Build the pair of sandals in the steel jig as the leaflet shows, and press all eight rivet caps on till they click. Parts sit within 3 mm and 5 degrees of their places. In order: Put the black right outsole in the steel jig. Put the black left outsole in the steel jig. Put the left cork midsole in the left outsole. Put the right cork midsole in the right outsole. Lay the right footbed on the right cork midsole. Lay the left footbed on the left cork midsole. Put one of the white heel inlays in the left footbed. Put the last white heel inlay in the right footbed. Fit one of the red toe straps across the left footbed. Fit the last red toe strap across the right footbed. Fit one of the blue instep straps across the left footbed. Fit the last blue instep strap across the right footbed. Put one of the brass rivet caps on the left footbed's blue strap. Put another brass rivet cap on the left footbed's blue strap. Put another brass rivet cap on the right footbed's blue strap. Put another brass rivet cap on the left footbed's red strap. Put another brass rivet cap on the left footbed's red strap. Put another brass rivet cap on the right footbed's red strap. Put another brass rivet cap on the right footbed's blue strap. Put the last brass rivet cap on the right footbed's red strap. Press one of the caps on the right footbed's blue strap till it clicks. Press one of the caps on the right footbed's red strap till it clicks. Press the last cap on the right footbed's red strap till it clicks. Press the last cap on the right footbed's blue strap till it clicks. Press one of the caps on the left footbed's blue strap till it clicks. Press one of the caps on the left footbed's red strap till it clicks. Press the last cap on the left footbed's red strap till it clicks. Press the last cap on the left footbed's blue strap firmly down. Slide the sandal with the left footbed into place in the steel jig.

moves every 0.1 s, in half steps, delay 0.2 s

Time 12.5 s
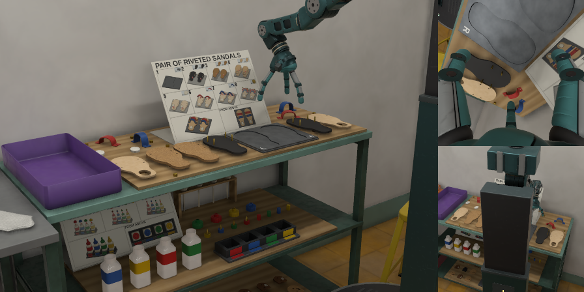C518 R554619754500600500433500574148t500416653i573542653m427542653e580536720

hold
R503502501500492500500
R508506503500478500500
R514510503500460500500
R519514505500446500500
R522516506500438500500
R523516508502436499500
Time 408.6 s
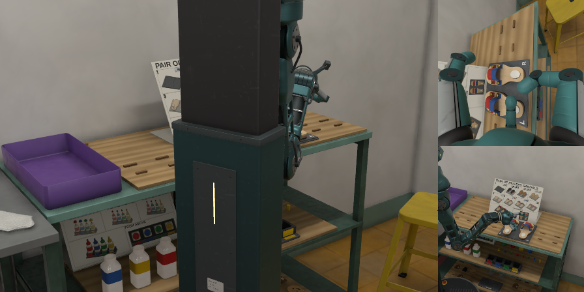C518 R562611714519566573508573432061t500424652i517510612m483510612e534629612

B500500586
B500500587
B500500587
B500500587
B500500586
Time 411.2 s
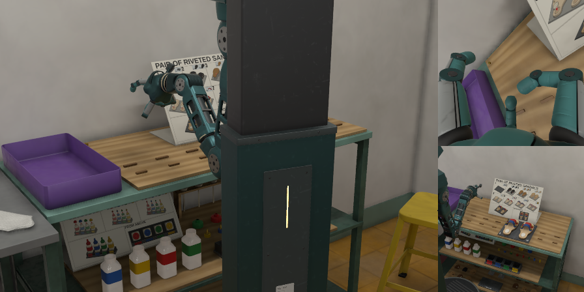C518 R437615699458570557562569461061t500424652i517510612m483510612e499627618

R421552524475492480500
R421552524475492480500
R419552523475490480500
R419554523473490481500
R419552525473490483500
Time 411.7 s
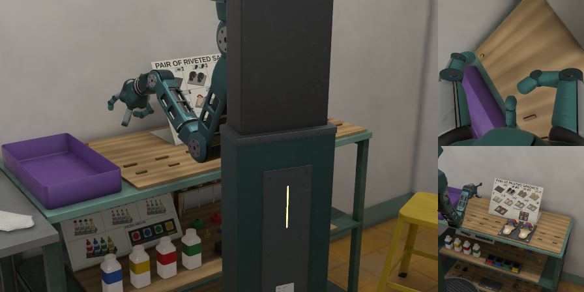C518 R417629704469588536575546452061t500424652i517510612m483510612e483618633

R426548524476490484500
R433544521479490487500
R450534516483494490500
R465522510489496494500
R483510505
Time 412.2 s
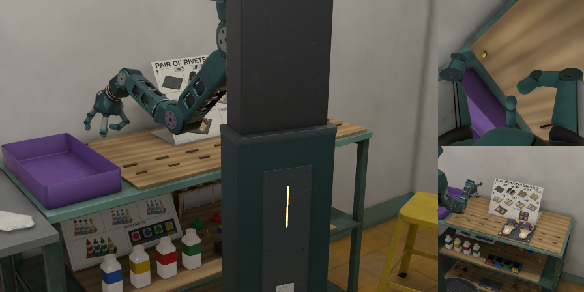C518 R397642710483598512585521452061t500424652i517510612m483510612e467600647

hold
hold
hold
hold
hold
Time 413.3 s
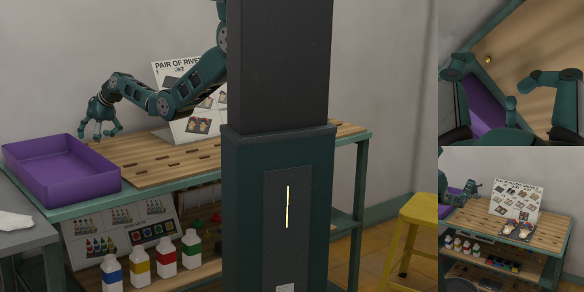C518 R395648711483598510586519452061t500424652i517510612m483510612e465598649

R500512500
hold
hold
hold
R511500495
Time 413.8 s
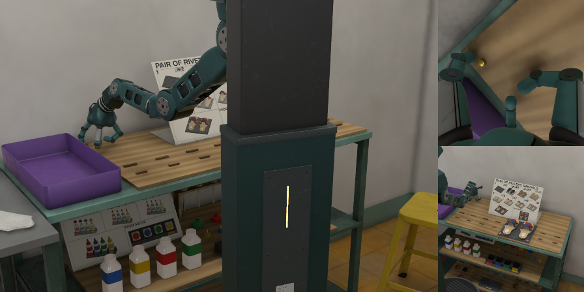C518 R395651711483598509586519453061t500424652i517510612m483510612e465597649

R520500490
R525500488
R525500488
R523502488
R516498491
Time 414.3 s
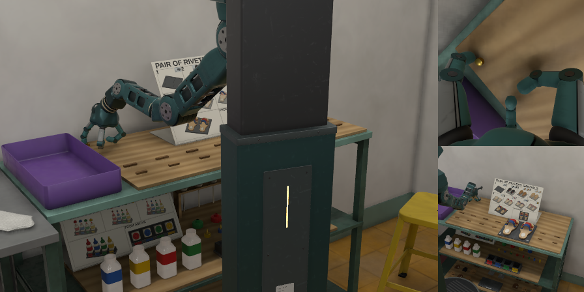C518 R399651709483598510586520453061t500424652i517510612m483510612e469603646

R506486498
R499476503
R495470504
R496470502
R498480501
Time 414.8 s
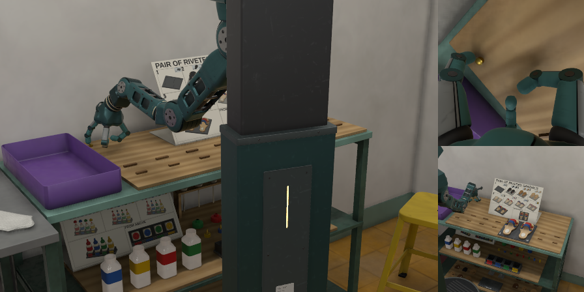C518 R402648708483598510586520453061t500424652i517510612m483510612e470604645

R500492500
hold
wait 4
R500490500
R500482500
R500484500
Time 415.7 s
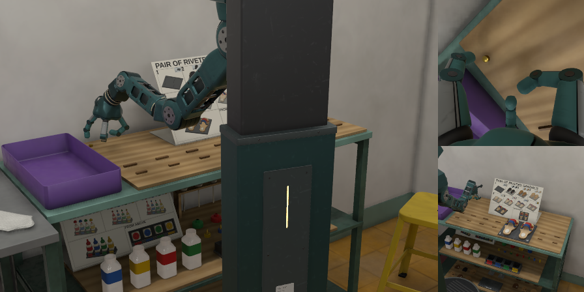C518 R401644708483598509586519453061t500424652i517510612m483510612e470603646

hold
hold
hold
Ri501500504m499500504
Rt500499500i508505522m492505522
Rt500496500i529517538m471517538
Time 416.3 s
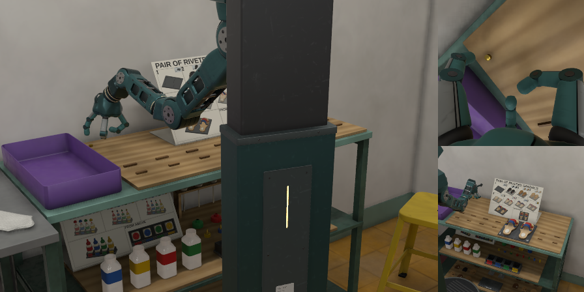C518 R401642708483598509586519453061t500424652i518510613m483510613e469603646

Rt500493500i544525533m456525533
Ri545526516m455526516
hold
Rt500498500m487507499
hold
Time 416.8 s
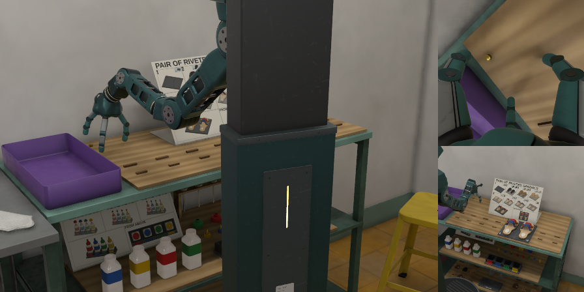C518 R401642708483598509586519453148t500417652i571541653m429541653e469603646

Ri501501500
hold
R496500502502498504500t500511500i495497500m505497500
R488502507504496509500t500513500i490494500m510494500
R477504514506492519500t500511499i491495499m509495499
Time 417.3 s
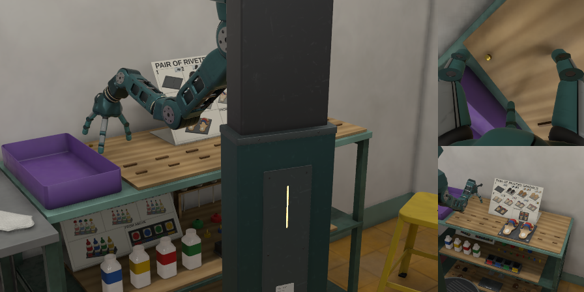C518 R401642708482598510586520453147t500419653i571541653m429541653e470603646

R468504517509488527500t500507499i491495499m509495499
R465506519512486530500t500505500i490495500m509495500
R463504520514486529500t500504500i489494500m510494500
R468504517512488525500t500505500i489494500m510494500
R475502512510492520500t500507500i490494500m510494500
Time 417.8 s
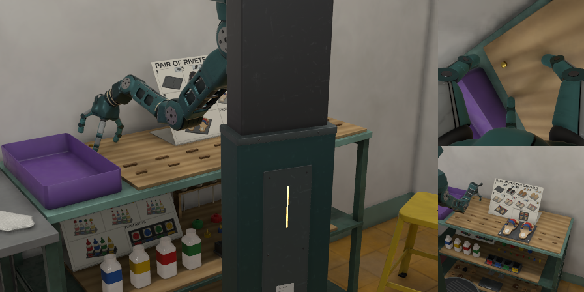C518 R392643712461591515584542465113t500433652i555532653m445532653e472604647

R486502508507494512500t500508500i490494500m510494500
Rt500508500i490494499m510494500
R498498501501500502500t500508500i490494495m510494496
Rt500509500i490494490m510494491
Rt500509500i489494486m510494487
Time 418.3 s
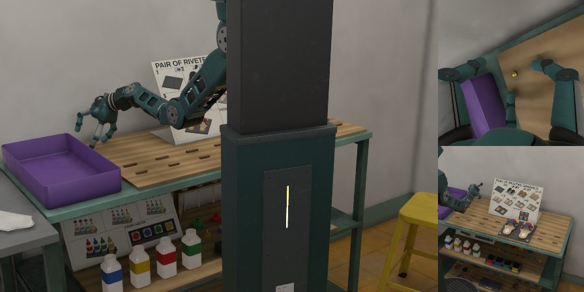C518 R389643715452586518581551471080t500445652i539522651m461523652e472603648

Rt500512495i490494489m510494488
Rt500512491i490494494m510494493
Rt500511488i491495498m509495497
Rt500512489i495497500m505497499
Rt500510493i496498500m505497500
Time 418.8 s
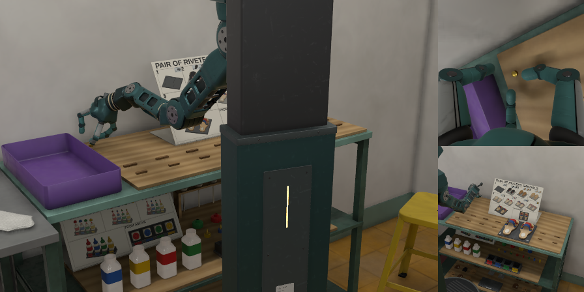C518 R389643714452586518581551471040t500465641i521512636m478513637e472604648

Rt500507497i496498500m504497500
Rt500505499
Rt500504500
Rt500505500
Rt500503499i498499498m503499498
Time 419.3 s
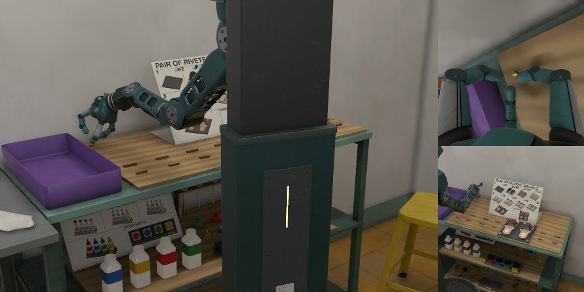C518 R389643714452586518581551471026t500476636i517510636m483510637e472604648

Rt500501500i500500501m501500500
Rt500501499i499499499m501499499
Rt500505497i494496496m506496496
Rt500502500i501500500m499500500
Rm498501502
Rt500499502
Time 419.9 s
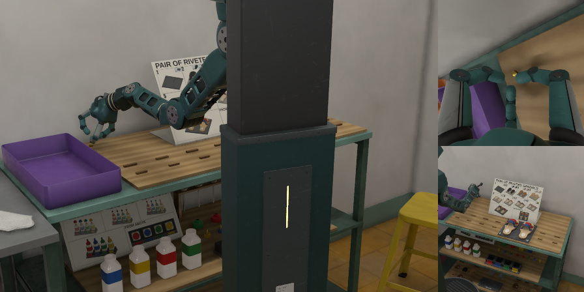C518 R389643714452586518581551471016t500481634i513508634m487508634e472604648

Rm498501501
hold
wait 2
R494514502
R486526503
R483528505
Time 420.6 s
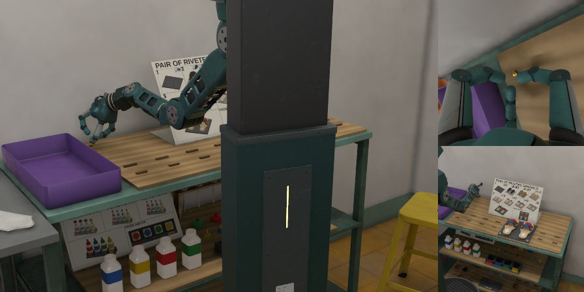C518 R388644714452586518581552471022t500480636i517510636m483510636e472603648

R484524504
R491516504
R496510502
hold
R500502500
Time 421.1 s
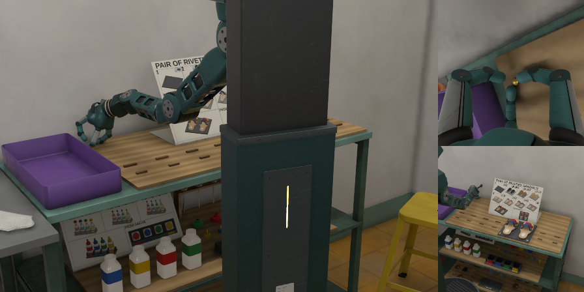C518 R385650715452586518581551471022t500481636i517510636m483510636e469599650

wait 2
Rt500505500i496498500m504498500
hold
Rt500505500i496498500m504498500
Rt500501499i498499499m502499499
Rt500502498i495497497m505497497
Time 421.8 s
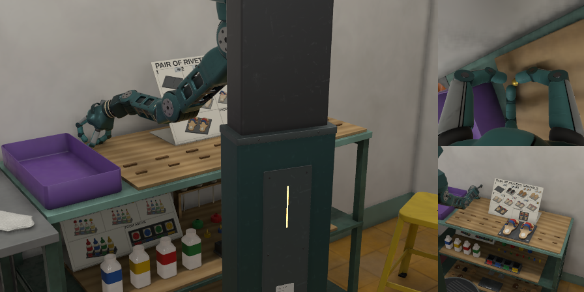C518 R385650715452586518581551471015t500485636i514508636m486508636e469599650

Rt500505496i492495494m508495494
Rt500506496i490494492m510494492
Rt500504498m510494493
hold
Ri490494493
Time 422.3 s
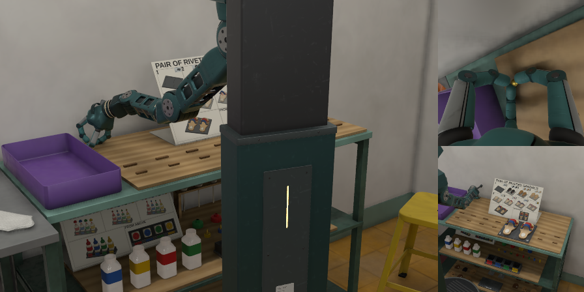C518 R385650715452586518581551471010t500491632i514508636m486508636e469599650

Rt500499500i491495493m509495493
Rt500499501i491495494m509495494
Rt500495504i498499500m502499500
Rt500495504
Ri497498500m503498500
hold
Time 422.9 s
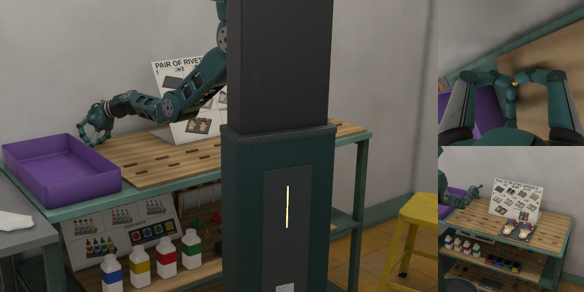C518 R385650715452586518581551471013t500488635i513508637m486508637e469599650

Rm504498499
Ri497498499
Ri496498498m505497498
hold
R501494497
R506478493i495497497
R519464479m506497497
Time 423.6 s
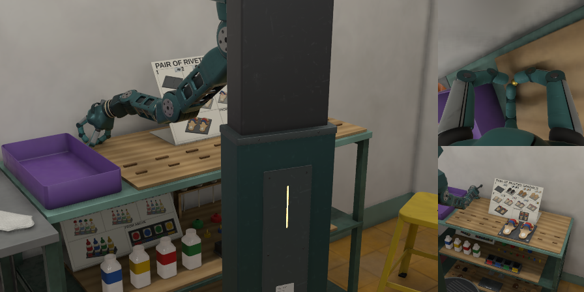C518 R385650715452586518581551471013t500486636i513508638m487508638e469600650

R541462457m506497496
R560468441i494497496
R568474433
R569478431i494496495m506496495
R568480429
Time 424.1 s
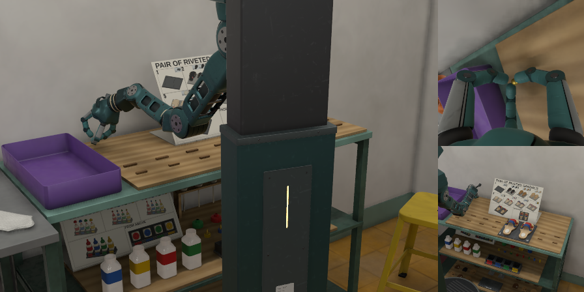C518 R395641706452586518580552471013t500486636i513508638m487508638e479614638

R568480429m507496494
R569480431i493496494
R569482431
R569482431i492495494
R561484438i491495494
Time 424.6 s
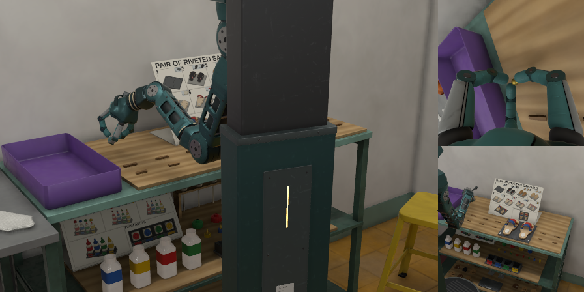C518 R414636686451585518580552471013t500486636i514508638m487507637e493625623

R549486450m507496494
R537494470503498497500i491495493
R526504496509496490500i490494493
R525512518520492481500m508496494
R530516531529490471500
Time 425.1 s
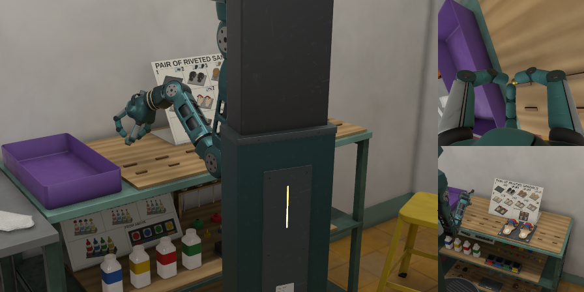C518 R426633675453586520581551472013t500486636i514508637m487507637e501628614

R542518539539486462500i489494492
R548516543545482456500
R551512546546480453500m509495494
R551506546546478453500i488493492
R549500545545476451500i488493491
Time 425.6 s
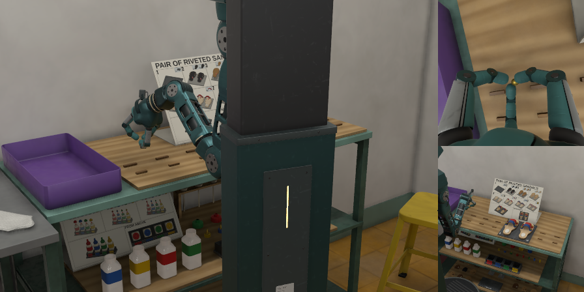C518 R438637686479586546597525499013t500486636i514508637m487508637e500628615

R545496542544474449500
R541490542541472448500m510494493
R538486539540472449500
R534480536539470447500i487493490
R528478532536468446500m511494493
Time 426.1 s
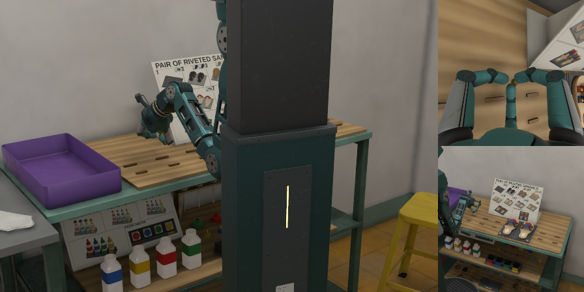C518 R449636697498570572596481521013t500486636i513508637m487508637e500628615

R523476529534466447500
R518474527534466447500m511493492
R512476525532464446500i487492489
R507476521529464445500m512493491
R503476518527462446500
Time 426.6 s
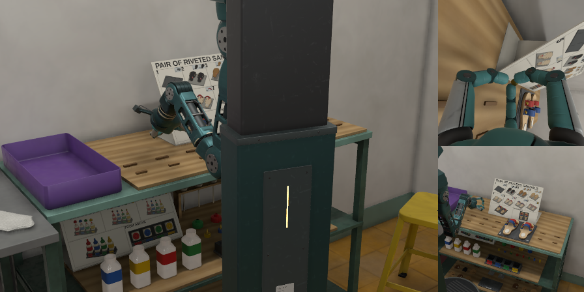C518 R456629706500543590566432532013t500486636i513508637m486508638e500628614

R500478515527462446500i486492489m513493491
R499480513525462444500m513492490
R495482509523462445500i486492488
R492484508523462445500
R493490505522462443500m514492489
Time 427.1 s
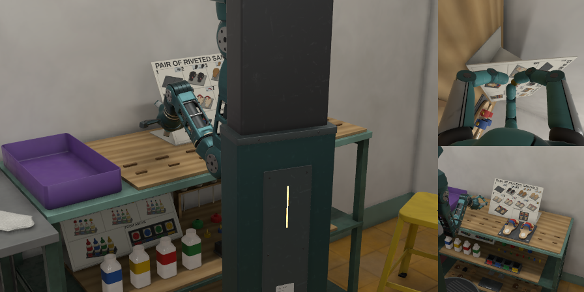C518 R456623710484524596513404526013t500486636i513507637m486508638e500628615

R493492503520464442500
R492494501518464443500i485492488
R493498499517464441500m515492488
R497500499516464439500
R499502498516466439500i485491487
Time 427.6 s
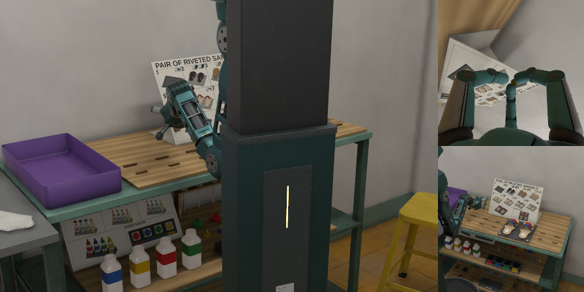C518 R453620711461522589454411501013t500486636i513507637m486508638e500628615

R501504497514466438500m516491487
R506508498513468436500
R512508497513470436500
R516510498510472435500m516491486
R521510498509472433500i484491486
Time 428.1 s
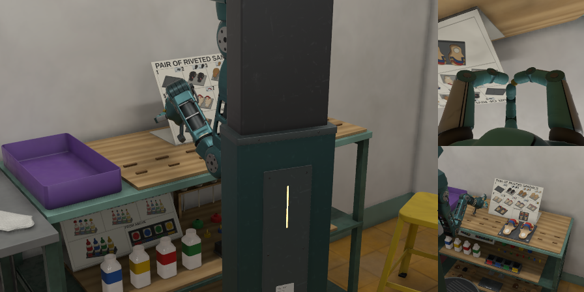C518 R454622710452535580420446475013t500486636i513507637m486508638e500628615

R526508500508474434500m517490486
R533508502508478434500
R538504502507480432500m517490485
R539504501505482433500
R544498501503484434500i483490485
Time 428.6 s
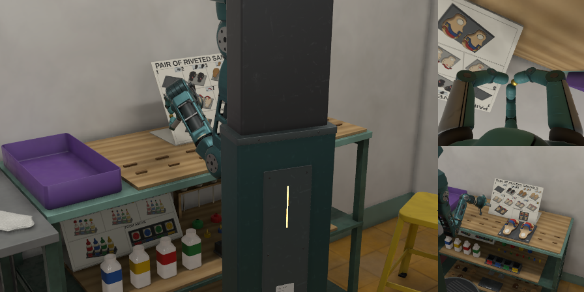C518 R462625710464559572413506451013t500486636i513508637m486508637e500628615

R548494502502486432500m518490484
R549490504501490435500
R546490503502492441500
R539490501500494452500m519489484
R530490500501496465500m519489483
